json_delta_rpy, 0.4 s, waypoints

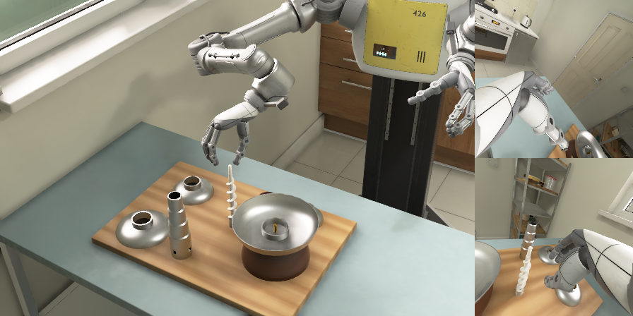R 685 -300 187, 37 0 -93, 58 -78 23, 38, tips 14 24 134, 25 78 136, 6 78 135, -11 79 131. L 555 154 347, 72 -57 -39, -59 -80 8, 104, tips 9 10 133, 25 -112 135, 7 -113 135, -11 -113 131. Base. Camera 1808 280 1086, -73 -36 -58, -41 91 -4

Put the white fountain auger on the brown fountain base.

{"right": {"position": {"x": 30.0, "y": 20.3, "z": -26.7}, "rotation": {"roll": -2.8, "pitch": 0.9, "yaw": -1.1}, "thumb": {"thumb_x": -0.2, "thumb_y": 0.1, "thumb_z": 0.2}, "index": {"index_x": 0.0, "index_y": -1.0, "index_z": 0.0}, "middle": {"middle_x": 0.0, "middle_y": -0.1, "middle_z": 0.0}, "ring": {"ring_x": 0.0, "ring_y": -0.5, "ring_z": 0.0}}, "left": {"position": {"x": -0.8, "y": 0.0, "z": 0.5}, "rotation": {"roll": 0.0, "pitch": 0.0, "yaw": -0.1}}}
